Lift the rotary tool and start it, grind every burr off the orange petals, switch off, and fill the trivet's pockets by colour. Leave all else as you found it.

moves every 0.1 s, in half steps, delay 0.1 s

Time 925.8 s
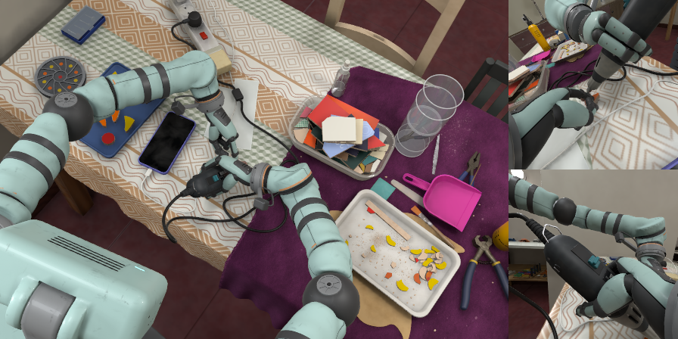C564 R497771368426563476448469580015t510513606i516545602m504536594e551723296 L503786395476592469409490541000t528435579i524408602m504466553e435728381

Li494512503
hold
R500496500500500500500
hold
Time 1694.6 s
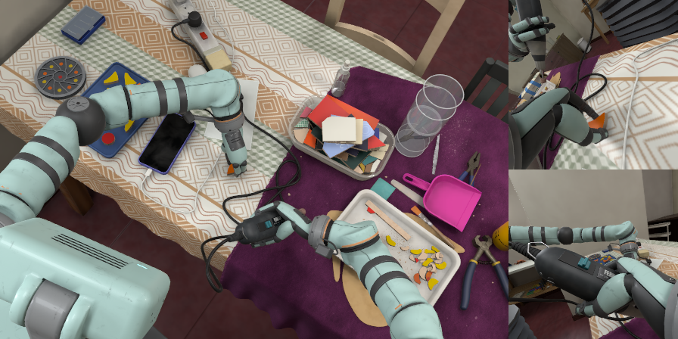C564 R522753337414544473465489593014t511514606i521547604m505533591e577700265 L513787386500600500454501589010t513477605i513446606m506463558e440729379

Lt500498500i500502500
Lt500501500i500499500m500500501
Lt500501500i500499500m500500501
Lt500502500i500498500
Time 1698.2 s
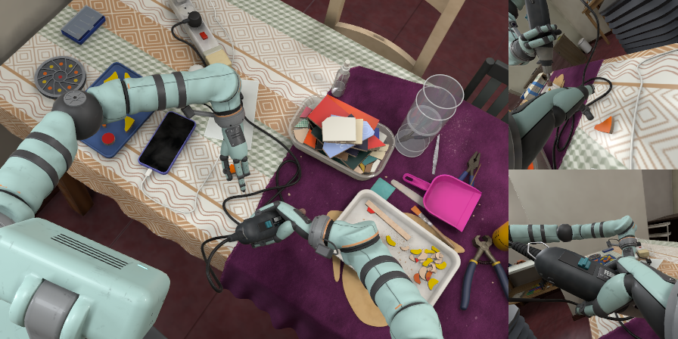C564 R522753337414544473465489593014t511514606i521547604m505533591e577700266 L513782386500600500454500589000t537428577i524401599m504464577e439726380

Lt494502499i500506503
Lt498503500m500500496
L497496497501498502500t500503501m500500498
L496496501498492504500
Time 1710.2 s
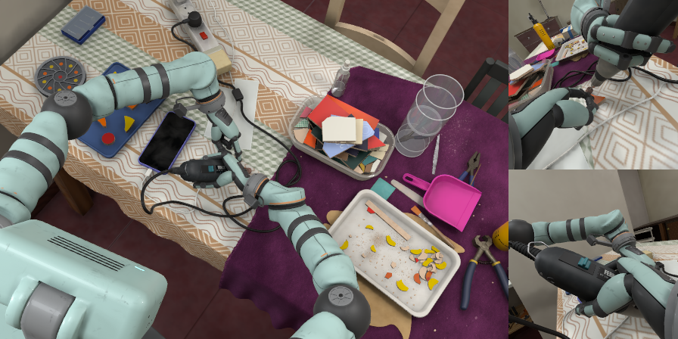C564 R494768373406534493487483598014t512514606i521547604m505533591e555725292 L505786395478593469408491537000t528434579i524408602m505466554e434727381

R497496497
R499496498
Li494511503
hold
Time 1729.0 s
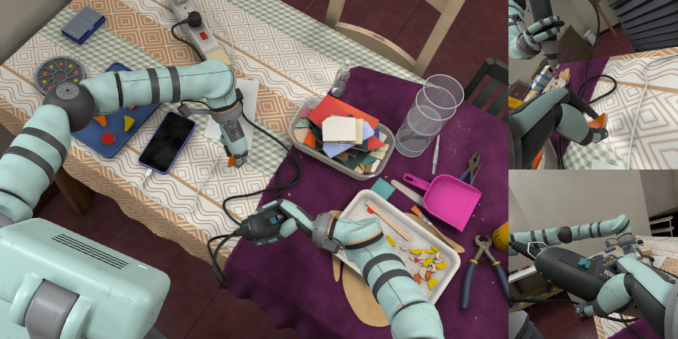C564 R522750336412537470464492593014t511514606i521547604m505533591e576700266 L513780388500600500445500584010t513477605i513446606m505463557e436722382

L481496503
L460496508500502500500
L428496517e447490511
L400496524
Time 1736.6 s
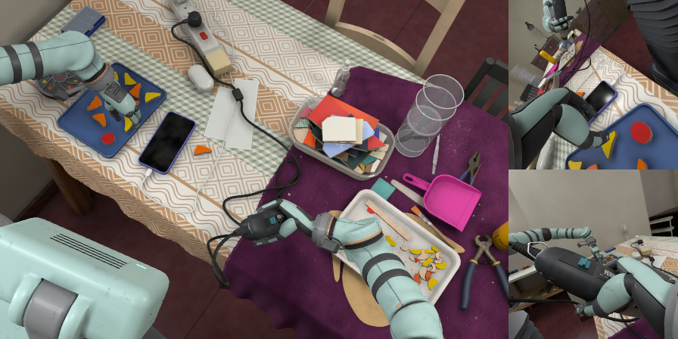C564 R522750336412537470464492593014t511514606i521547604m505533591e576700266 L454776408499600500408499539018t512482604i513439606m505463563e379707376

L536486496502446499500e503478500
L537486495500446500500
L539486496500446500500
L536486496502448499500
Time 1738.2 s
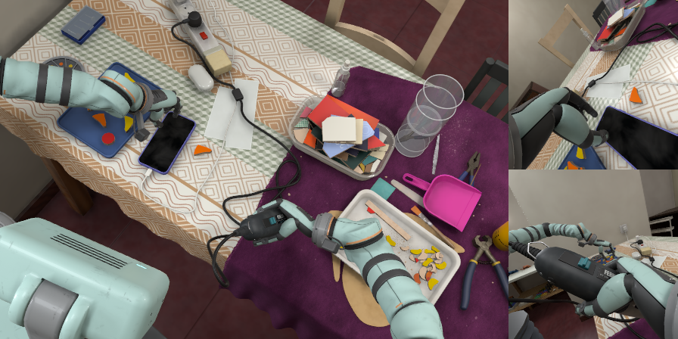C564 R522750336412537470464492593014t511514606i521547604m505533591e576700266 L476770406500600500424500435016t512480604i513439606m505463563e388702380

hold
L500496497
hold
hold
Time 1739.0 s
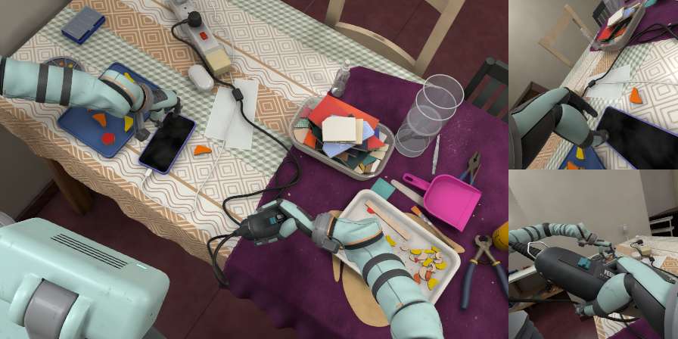C564 R522750336412537470464492593014t511514606i521547604m505533591e576700266 L476770407500600500424500435016t512480604i513439606m505463563e388702380

hold
hold
hold
hold
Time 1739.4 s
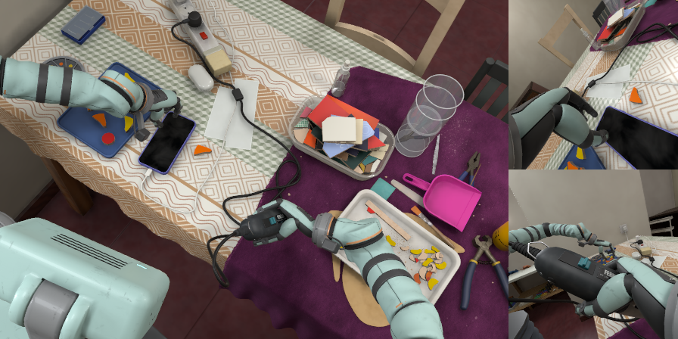C564 R522750336412537470464492593014t511514606i521547604m505533591e576700266 L476770407500600500424500435016t512480604i513439606m505463563e388702380

hold
hold
hold
hold
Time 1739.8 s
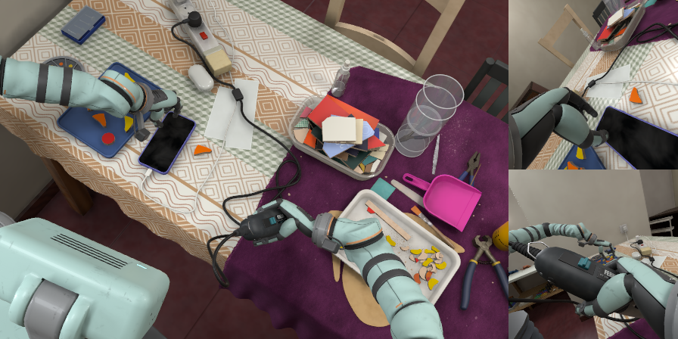C564 R522750336412537470464492593014t511514606i521547604m505533591e576700266 L476770407500600500424500435016t512480604i513439606m505463563e388702380

hold
hold
hold
hold
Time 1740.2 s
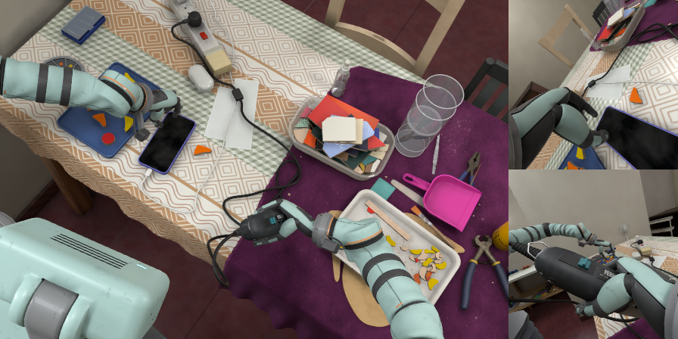C564 R522750336412537470464492593014t511514606i521547604m505533591e576700266 L476770407500600500424500435016t512480604i513439606m505463563e388702380

L506500495500492500500t500501500i500502499
L515504490500480500500t501497500i501506499m500500499
L528512484500464500500t500499501i500501500m500500499
L540516479500452500500t500498500i500503500
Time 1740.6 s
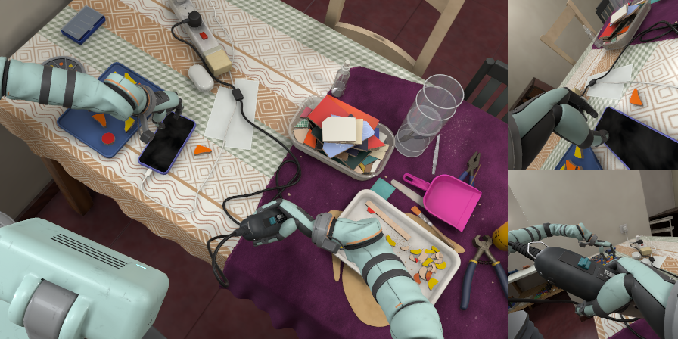C564 R522750336412537470464492593014t511514606i521547604m505533591e576700266 L478771405500600500432500427014t513479604i513443605m505463562e393705382

L546518477502446499500t500500501i499498500m500500501
L547518478502442499500t500499500m500500501e594532518
L546518477500442500500t500501500e600524512
L543516477501448502500t500500499i500499500
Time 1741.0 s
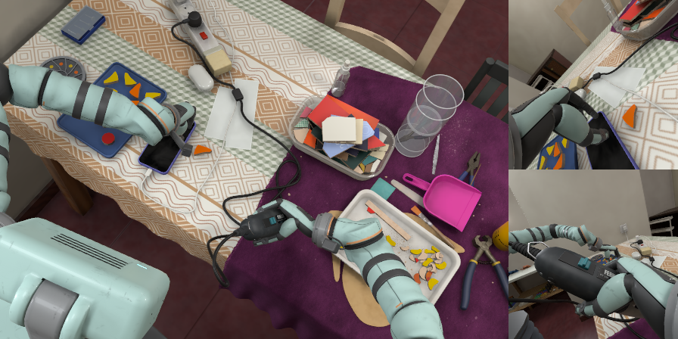C564 R522750336412537470464492593014t511514606i521547604m505533591e576700266 L488776401500600500467500406013t513478605i513441606m505463563e411711386

L533512483503460500500
L519506489502474499500
L508500494500486500500
hold
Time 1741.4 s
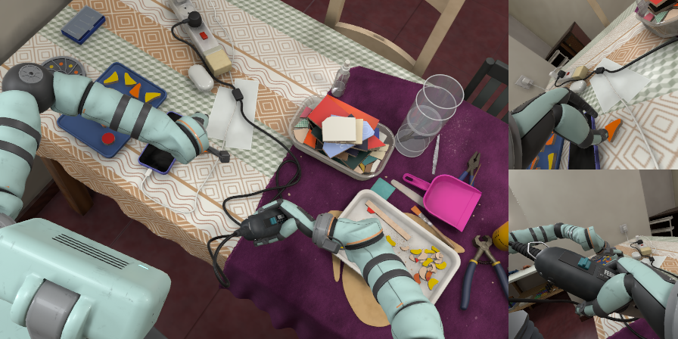C564 R523750336412537470464492593014t511514606i521547604m505533591e576700266 L495779398500600500492500400014t513478604i513441606m505463563e421714386

hold
Lt500500501
L499498498
L499508498
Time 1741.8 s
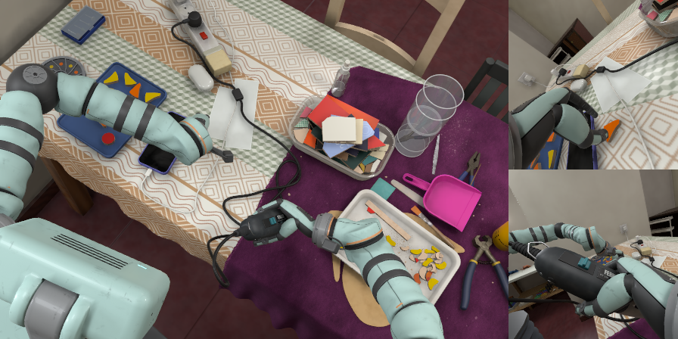C564 R522750336412537470464492593014t511514606i521547604m505533591e576700266 L495779398499600500494500400014t513479604i513441606m505463563e422714386

L497520497500500497500
L497526497
L497528497
L499520498
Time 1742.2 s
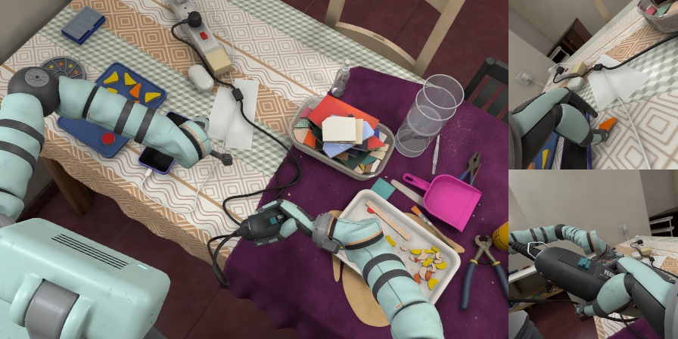C564 R522750336412537470464492593014t511514606i521547604m505533591e576700266 L495783398500600500494500400014t513479605i513441606m505463563e422716385

L499512498
hold
hold
hold
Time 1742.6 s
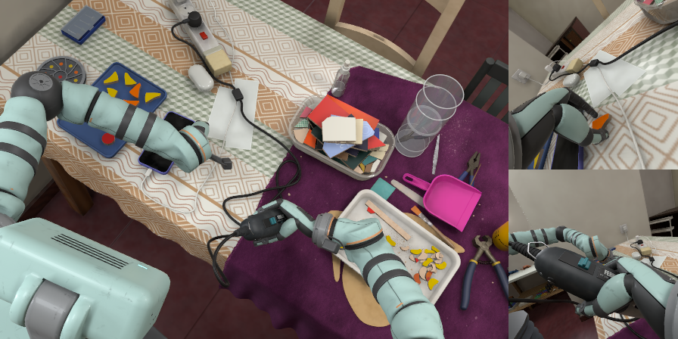C564 R522750336412537470464492593014t511514606i521547604m505533591e576700266 L495787398500600500494500400014t513479605i513441606m505463563e422719385

hold
hold
hold
hold
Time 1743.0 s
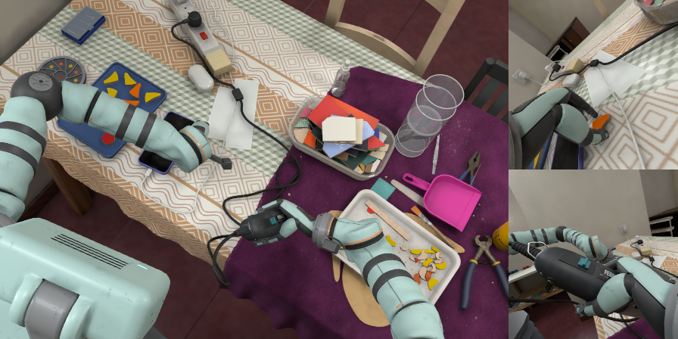C564 R522750336412537470464492593014t511514606i521547604m505533591e576700266 L495787398501600500494500400014t513479605i513441606m505463563e422719385

Lt500494500i500504500
hold
Lt500494499i500504500
Lt500494499i500504500
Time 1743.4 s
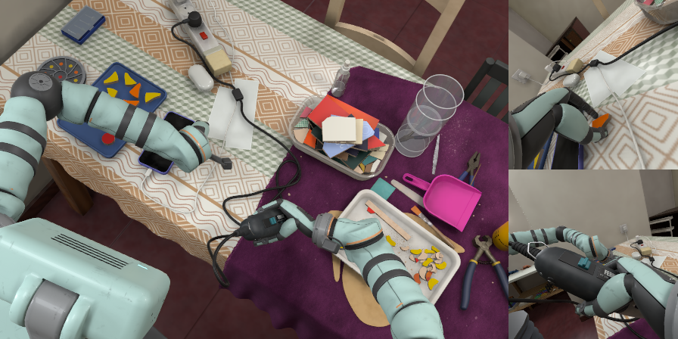C564 R522750336412537470464492593014t511514606i521547604m505533591e576700266 L495787398501600500494500400008t513474605i513444606m505463563e422719385

Lt500498500i500502500
Lt500496499i500505499m500500499
Lm500500497
Lt501495498i501506498
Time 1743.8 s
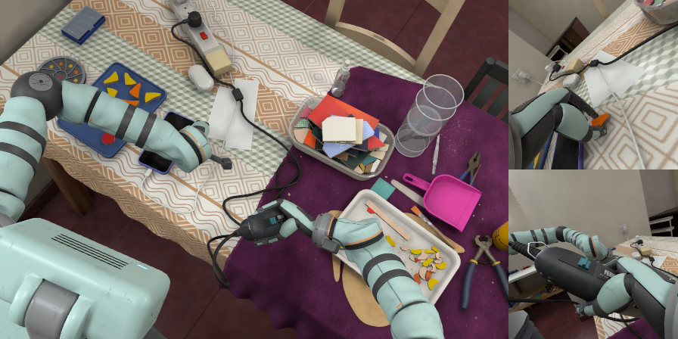C564 R522750336412537470464492593014t511514606i521547604m505533591e576700266 L495787398501600500494500400006t513473605i513445606m505463562e422719385

Lm500500497
Lm500500497
Lt500495499i500506499
hold
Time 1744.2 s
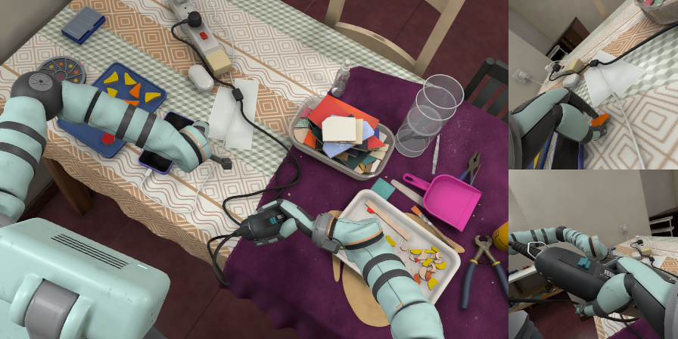C564 R522750336412537470464492593014t511514606i521547604m505533591e576700266 L495787398501600500494500400006t513473604i513446605m505463558e422719385

hold
hold
hold
L499486498
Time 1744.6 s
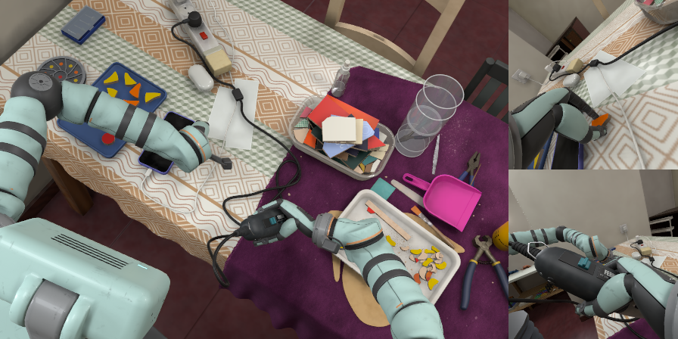C564 R522750336412537470464492593014t511514606i521547604m505533591e576700266 L495787398501600500494500400006t513473605i513446606m505463557e422719385

L500474497
L499464498
L497458497
L497470497
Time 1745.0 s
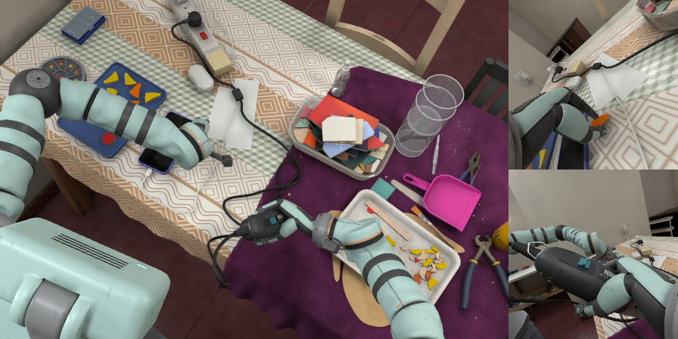C564 R522750336412537470464492593014t511514606i521547604m505533591e576700266 L495782398501600500494500400006t513473605i513446606m505463557e422715385

L499488498
hold
hold
L479496502500502500500
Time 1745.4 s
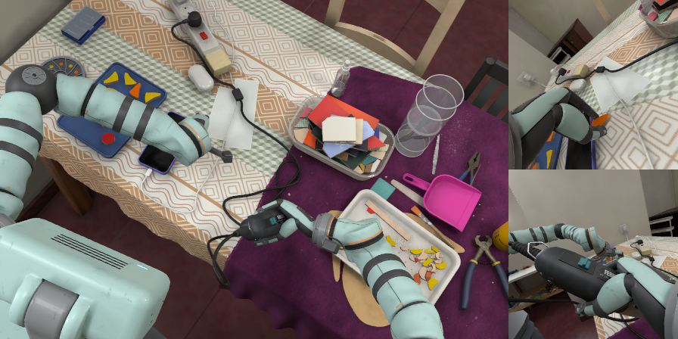C564 R522750336412537470464492593014t511514606i521547604m505533591e576700266 L495780398501600500494500400006t513473605i513446606m505463557e421715385

L452496509500504500500
L422496516500508500500
L399494523500510500500t500494499
L386494526500510500500i501506498m500500499
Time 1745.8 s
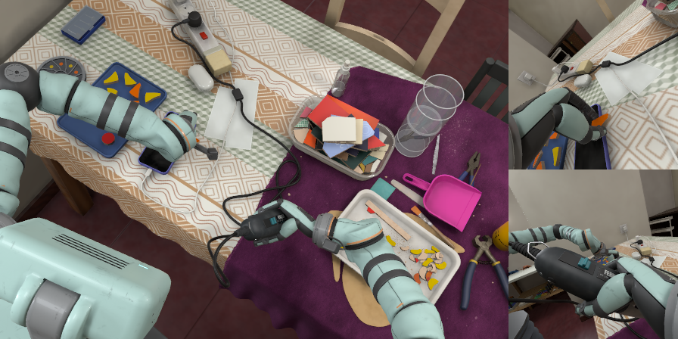C564 R523750336412537470464492593014t511514606i521547604m505533591e576700266 L485779400501600500491500400006t513473605i513446606m505463557e411713386

L384496527500510500500
L384496527500510503500e403458467
L386494526500512503500
L387494528500512500500
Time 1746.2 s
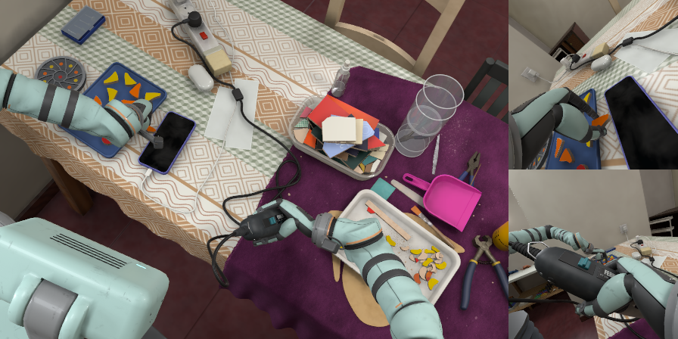C564 R522750336412537470464492593014t511514606i521547604m505533591e576700266 L460779407500600500483500402006t512473605i513447605m505463557e387705380

L384494527500510500500
L387494525500510500500
L394498524500510500500
L419508519498506501500
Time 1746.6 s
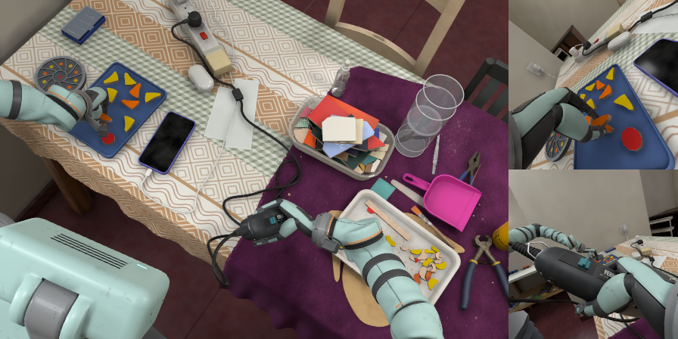C564 R522750336412537470464492593014t511514606i521547604m505533591e577701266 L432779414500600500473500404006t512473605i513447605m505463557e367693365

L447520511498504501500
L474526504
L494526500
L500516497
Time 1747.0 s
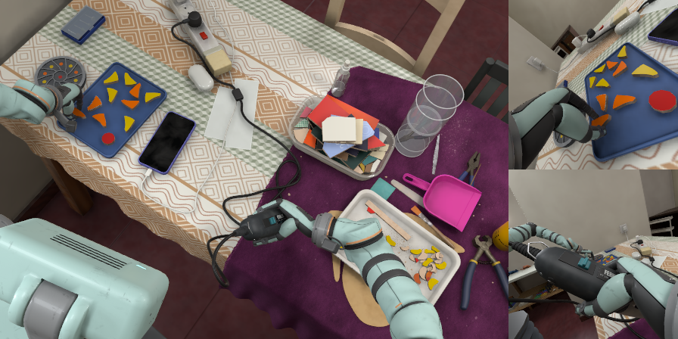C564 R522750336412537470464492593014t511514606i521547604m505533591e577701266 L422783417500600500470500405006t512473605i513447605m505463557e366692364

L500506497
Lt502493498
hold
L500496497502500499500
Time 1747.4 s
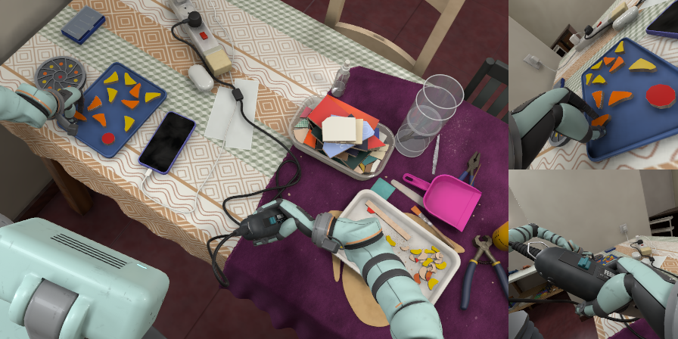C564 R522750336412537470464492593014t511514606i521547604m505533591e577701266 L422786417500600500470500404005t513473605i513446605m505463557e366694365

hold
hold
Lt500495499i500504499
Lt500498500i500501500
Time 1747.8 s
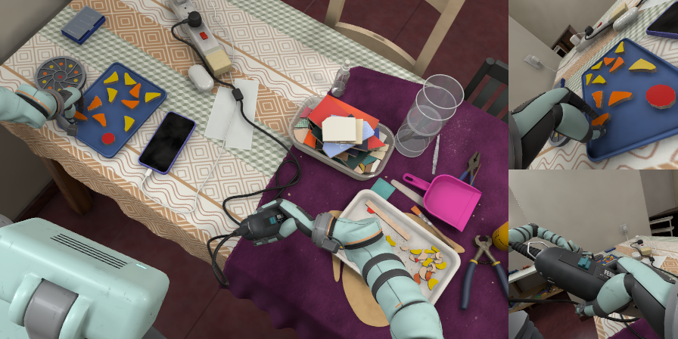C564 R522750336412537470464492593014t511514606i521547604m505533591e577701266 L422786417500600500470500404005t513472605i513446605m505463557e366694365

Lt500501500i500499500
Lt500501500i500499500
Lt500502500i500498500
Lt500503500i500498500
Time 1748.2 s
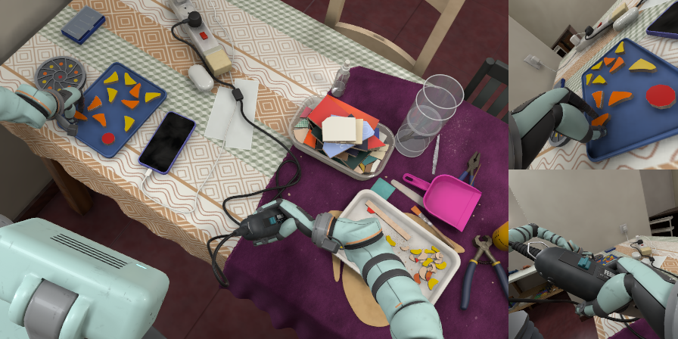C564 R522750336412537470464492593014t511514606i521547604m505533591e577701266 L422786417500600500470500404007t513474605i513445606m505463557e366694365

Lt500504500i500496500
Lt500505500i500498500m500500502
L499498496i500500499
Lt500502500i500501500
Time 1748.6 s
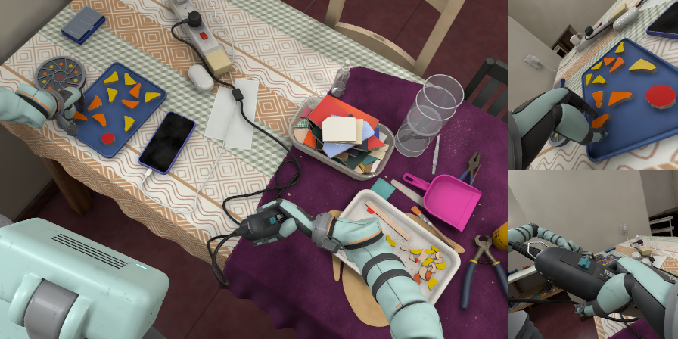C564 R522750336412537470464492593014t511514606i521547604m505533591e577701266 L422786417500600500470500404013t513478605i513441606m505463557e366694365

L500496497t500500499m500500502
hold
Lm500500502
Lm500500502
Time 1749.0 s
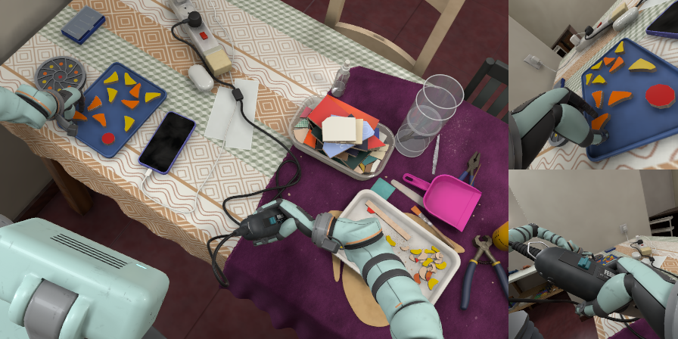C564 R522750336412537470464492593014t511514606i521547604m505533591e577701266 L422786417500600500470500404014t513479604i513442606m505464559e366694365

hold
Lm500500502
hold
L500494497
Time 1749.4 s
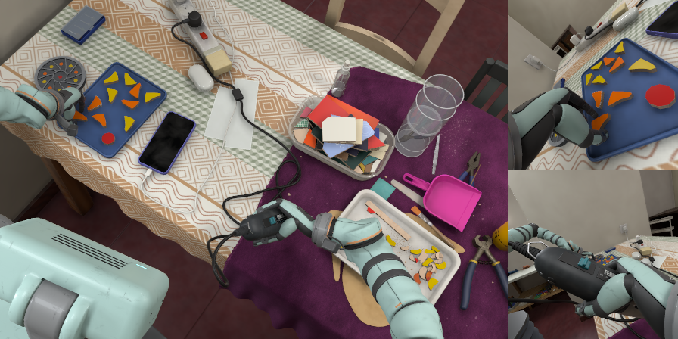C564 R522750336412537470464492593014t511514606i521547604m505533591e577701266 L422786417500600500470500404014t513479604i513442606m505464561e366694365

L500484497
L500472497
L499460496
L499454496
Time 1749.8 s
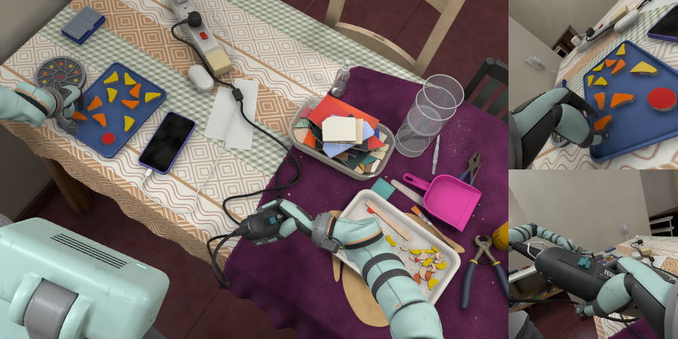C564 R522750336412537470464492593014t511514606i521547604m505533591e577701266 L423783417500600500470500404014t513479604i513442606m505464562e366692364

L500468497
hold
hold
hold
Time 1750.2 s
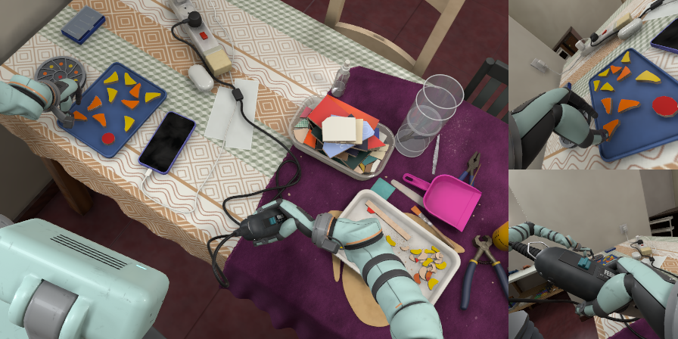C564 R522750336412537470464492593014t511514606i521547604m505533591e577701266 L423778417500600500470500404014t513479604i513442606m505464562e364690362

hold
L502494499500492500500i500501500
L504494502500482500500
L509496508500468500500
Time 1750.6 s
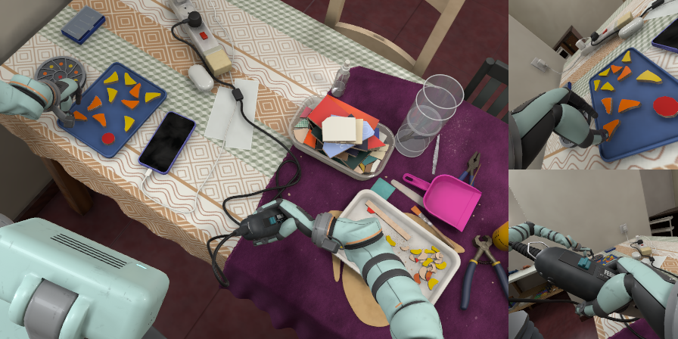C564 R522750336412537470464492593014t511514606i521547604m505533591e577701266 L423778417500600500473500404014t513479604i513442606m505464562e365690362

L513498510501456502500
L515498511501448502500
L514496514500446500500
L514496514502446499500e542524538
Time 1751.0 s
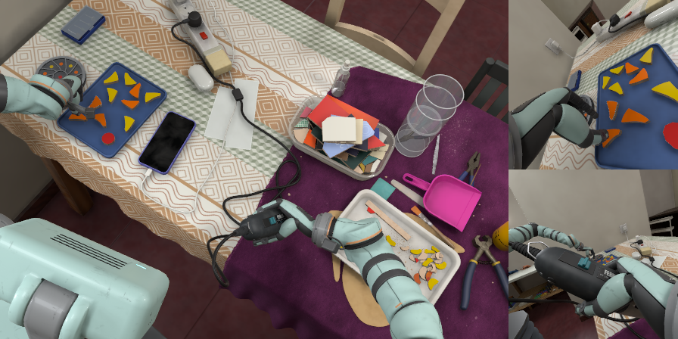C564 R522750336412537470464492593014t511514606i521547604m505533591e576701266 L425778419500600500503500400013t513479604i513443606m505464562e368694367

L516496513501446502500e546526539
L516496513501444502500e547528536
L513498512501444502500e550526534
L514496514501448502500
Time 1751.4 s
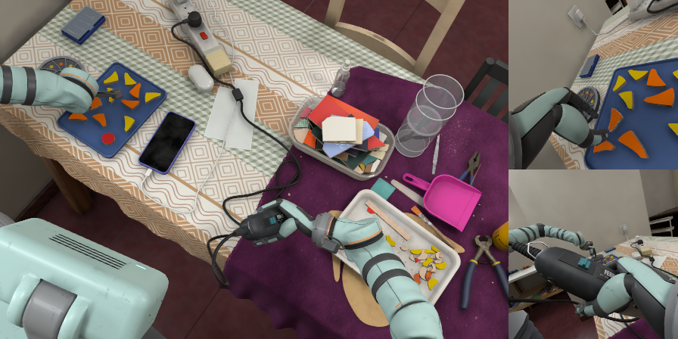C564 R522750336412537470464492593014t511514606i521547604m505533591e576700266 L428778423500600500544500410013t513479604i513443606m505464562e377699374

L513496512500452500500
L509496508500462500500
L505496503501476502500
L503496500
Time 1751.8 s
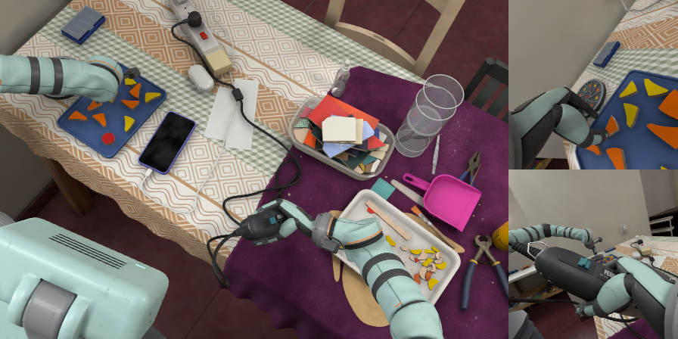C564 R522750336412537470464492593014t511514606i521547604m505533591e576700266 L431778426500600500572500431013t513479604i513443606m505464562e386703379

L500496497502498499500
L500496497
L500496497500500500500
hold
